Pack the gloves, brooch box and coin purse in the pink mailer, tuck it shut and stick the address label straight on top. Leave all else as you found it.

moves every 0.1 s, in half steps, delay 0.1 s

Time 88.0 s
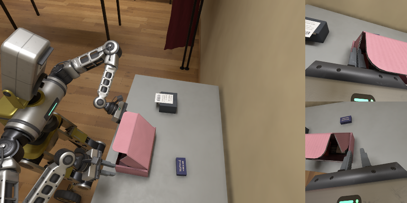C550 R466700319569572508510501401025e393678255 L488709390587547485484499401002e453648460

R530452498499464515500
R531452520498464516500
R530454530496464516505e560478522
R524460540496464516500
R519464547496464516506
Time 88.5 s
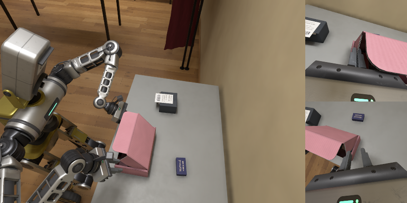C550 R474687321553581526542502409030e398672257 L488709390587547485484499401002e453648460

R514470554496464516500
R509476557496464516504
R507482558496464516500
R504488559496466516505
R502492560496466516500
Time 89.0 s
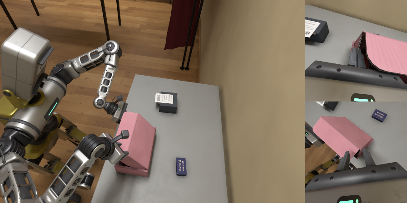C550 R476680336529588538569508428044e415667268 L488709390587547485484499401002e453648460

R500496559496464518506
R500498559496464518500
R502502558496466516500
R506508555496466516500
R509512552496466516500
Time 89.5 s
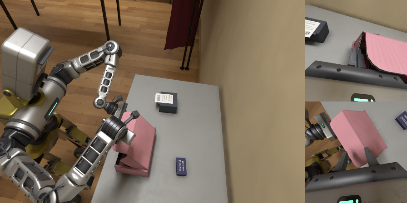C550 R476680353499592539588520457050e432663287 L488709390587547485484499401002e453648460

R512518549496466518500e532486569
R515524541494466517500e526478569
R514530526495470513500e518480555
R509532512498476510500e512490536
R503534503498486506500e505504515
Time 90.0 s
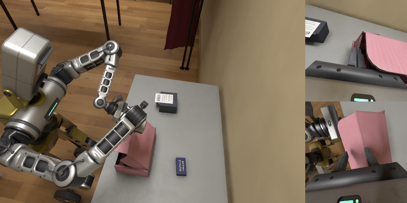C550 R479685362477592532593530481050e438659302 L488709390587547485484499401002e453648460

R500534500497494501500e504512501
R500536500e499516491
R500534500501500498500
R500528500
R498516499
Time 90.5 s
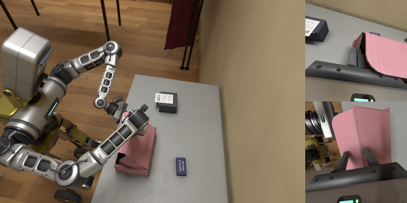C550 R479693363475592531594530485050e439662302 L487710390586548485483499401002e453648460

hold
hold
L504504499501498504523
hold
hold
hold
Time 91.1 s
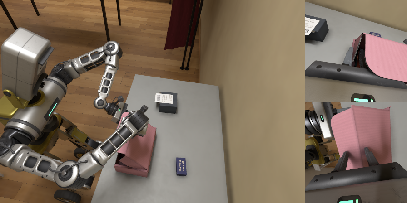C550 R479694363475592530594530485050e439662302 L488710390586549485484498401025e453649460

L501498503501500503500
L492494504503500510500
L483488505502502518500
L480484503503506522500
L479484505503510522500
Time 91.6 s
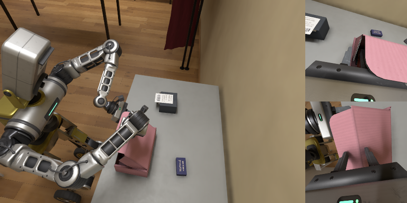C550 R479693363474592531594531485050e439662302 L486710390582555486483499401025e451646462

L482484508502516518500
L485484512502520513500
L488486517502522513500
L488490528502520513500e455494560
L494486557502512507500e440506578
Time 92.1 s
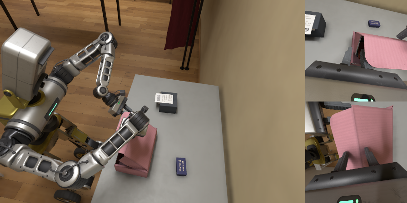C550 R479694363474592531594531485050e439663302 L481706393571567476469500405025e444643474

R500502500499500497511 L507482581503504503500
R494510504499502496500 L534478578506494506500e450528563
R487522506498504493511 L561472554510484512500e487502512
R486530503499504491500 L583476517512480515500e527472461
R486530503499504491509 L595482483511482517500
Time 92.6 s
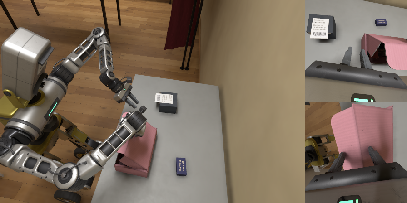C550 R477696363478593530595528484072e438664300 L488700410565573479469501405025e431646489

R486530503497502490500 L600492464508484520500
R489528502498500489508 L598502452503486522500
R491526501498500489500 L589516443499490525500
R493524502499500491500 L576526430497492526525
R497516501 L556536416492496529500
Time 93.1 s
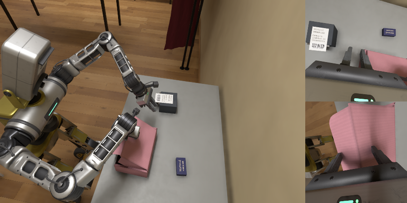C550 R474704364489595528597516481089e435667293 L515699399549587492482500402025e450643460

R500506500500500500500 L531544403489500530540
R500502500 L500548400488504532522
L478548401488506534523
L469546416486508533500
R500502500 L467546433487510529500
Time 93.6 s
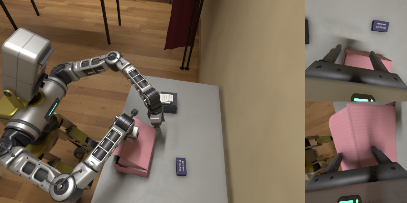C550 R474705364491595528597515482089e435667293 L519710376523596483483487402090e458653439

L473538456490508522500
L484530475493506514500
L493516491497502508500
L499508497499500504500
L500500500
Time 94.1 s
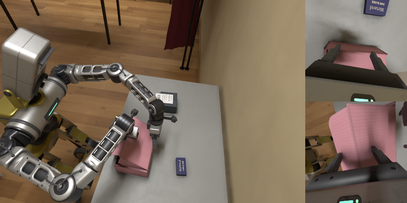C550 R474705364491595528597515482089e435667293 L513719365504597475480476405090e460661430

hold
L500502500
R502502501 L502518494500502500500
R504502501500502500500 L502534490
L502540488500502500500
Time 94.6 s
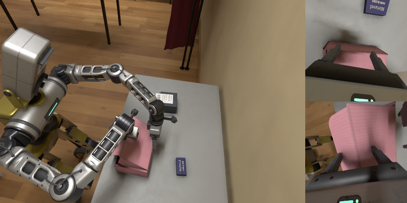C550 R474705364491595528597515482089e435667293 L513720364503597474480475405090e460662430

R504502501500502500500 L499538491501502498500
R506508502498502489500 L496532494
R506516500495502477500 L493524495
R510522497494500468500
R512522496493500466492 L498504499
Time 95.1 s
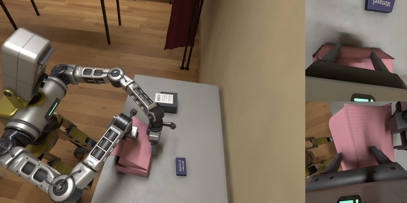C550 R475707364499596527598506480089e435667291 L512729362504597474478476405090e460667428

R517522495491500465500
R520520497493500466489
R522516497494500470500
R520510497495500477500
R513506498497500486500
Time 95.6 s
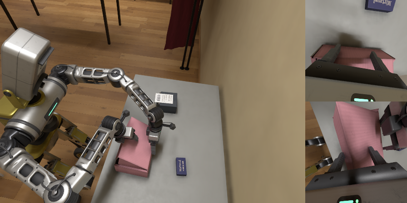C550 R479712364528594521595476480073e432668287 L512729362504597474478476405090e460667428

R507504498
hold
R504502499500500500490
hold
hold
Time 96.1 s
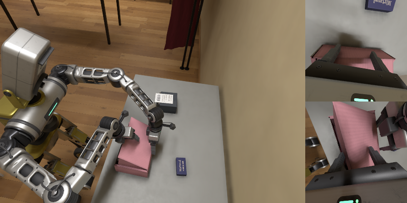C550 R480713363533592519594470481064e432668287 L512729362504597474478476405090e460667428

hold
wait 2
R499508497499500491500
R492514497497498486500
R492516499
R494514500500500500497
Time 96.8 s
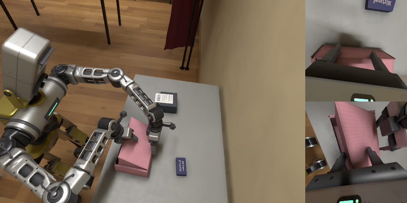C550 R479714363538590519592465482064e432668286 L512729362504597474478476405090e460667428

R496514501502500507508
R494514500503500514500
R491514501503500520500
R487518502503500522509
R482520502503500520500
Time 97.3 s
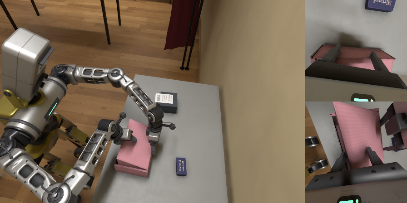C550 R478717364533592521594471482063e431670286 L512730362504597474479476405090e460667428

R482522504503502516509
R484522503502500511500
R489522502501500509500
R493520502501500509500
R493520502500500511500
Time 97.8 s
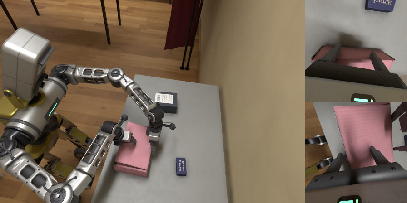C550 R474721364523595522596481481082e432673286 L512730362504597474479476405090e460667428

R496516501
R497514501
R497508501501500503500
hold
hold
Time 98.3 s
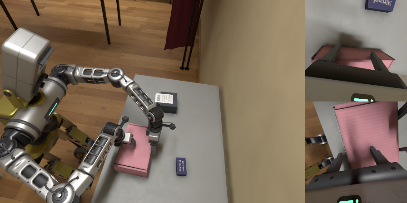C550 R474725364519595523597485481081e432674287 L512730362504597474479476405090e460667428

R498480499 L503482503
R495456496 L505462510
R490434481 L506442519
R481426463 L503432527
R477428451e471460462 L502428541
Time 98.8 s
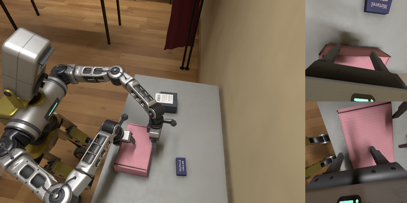C550 R473717362519596523597486481081e431671285 L513722364504597474479476405090e460664430

R476438449 L498432552
R480454456 L497440554
R486468469 L496448545
R493484485 L498460535
L499472525
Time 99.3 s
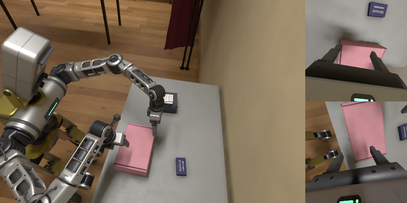C550 R467702351519596523597486481081e423663276 L512705377504597474479476405090e459654441

R500500500 L500486513
hold
hold
hold
B499500505
B496500519
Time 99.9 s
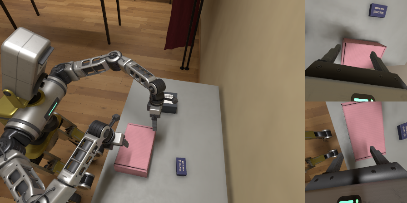C550 R467701350518596523597486481081e424663276 L512701380504597474479476405090e458652444

L499500502 B493500536
B491500546
R501500503 L501500504 B492500543
B494500529
L501500498
